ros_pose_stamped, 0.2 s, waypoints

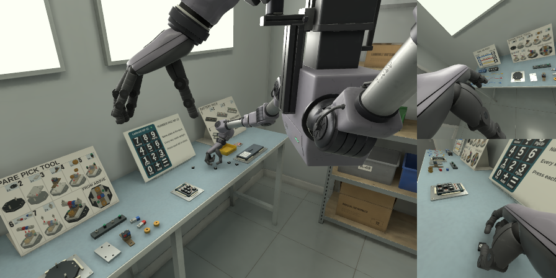R 343 -593 22, -12 45 -88, 99 14 -6, 11, tips 16 28 109, 22 64 109, 5 43 74, -11 41 66, -27 38 59. L 411 317 631, 0 0 -100, -100 0 0, 96, tips 15 12 123, 26 -105 124, 5 -106 125, -16 -106 122, -40 -102 103. Base. Camera 306 742 759, 5 -92 -39, -100 -4 -3
right_pose: {position: {x: 0.3431, y: -0.5927, z: 0.0220}, orientation: {x: -0.642, y: -0.728, z: -0.134, w: 0.200}}
right_gripper: {position: 0.0109}
right_thumb: {thumb_x: 0.0155, thumb_y: 0.0280, thumb_z: 0.1088}
right_index: {index_x: 0.0225, index_y: 0.0643, index_z: 0.1093}
right_middle: {middle_x: 0.0050, middle_y: 0.0434, middle_z: 0.0739}
right_ring: {ring_x: -0.0114, ring_y: 0.0405, ring_z: 0.0657}
right_little: {little_x: -0.0271, little_y: 0.0377, little_z: 0.0592}
left_pose: {position: {x: 0.4107, y: 0.3167, z: 0.6309}, orientation: {x: 0.707, y: -0.707, z: 0.000, w: 0.000}}
left_gripper: {position: 0.0960}
left_thumb: {thumb_x: 0.0150, thumb_y: 0.0120, thumb_z: 0.1231}
left_index: {index_x: 0.0259, index_y: -0.1054, index_z: 0.1244}
left_middle: {middle_x: 0.0050, middle_y: -0.1062, middle_z: 0.1253}
left_ring: {ring_x: -0.0161, ring_y: -0.1064, ring_z: 0.1217}
left_little: {little_x: -0.0397, little_y: -0.1020, little_z: 0.1032}
base: {forward: 0.0000, left: 0.0000, turn_left: 0.000}

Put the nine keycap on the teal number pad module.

right_pose: {position: {x: 0.3403, y: -0.5935, z: 0.0093}, orientation: {x: -0.652, y: -0.718, z: -0.138, w: 0.202}}
right_thumb: {thumb_x: 0.0155, thumb_y: 0.0282, thumb_z: 0.1087}
right_index: {index_x: 0.0220, index_y: 0.0635, index_z: 0.1094}
right_middle: {middle_x: 0.0050, middle_y: 0.0437, middle_z: 0.0735}
right_ring: {ring_x: -0.0115, ring_y: 0.0405, ring_z: 0.0653}
right_little: {little_x: -0.0272, little_y: 0.0377, little_z: 0.0586}
left_pose: {position: {x: 0.4109, y: 0.3169, z: 0.6309}, orientation: {x: 0.707, y: -0.707, z: 0.000, w: 0.000}}
